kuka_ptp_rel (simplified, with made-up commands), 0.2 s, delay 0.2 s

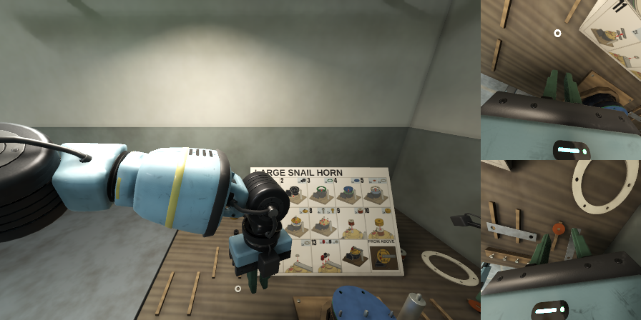R joints 134 78 -106 86 -87 88 -21, 478 -557 54, 0 1 -100, 49 -87 0, 41. L joints 144 4 -110 90 -64 74 97, 468 -37 100, -1 0 -100, 34 -94 0, 15. Torso joints 373. Base. Camera 219 0 466, 94 0 -34, 0 -100 0

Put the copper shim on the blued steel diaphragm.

R: PTP_REL {A1 -1.77, A2 0.33, A3 -0.33, A4 1.02, A5 -0.73, A6 -2.32, A7 8.00}
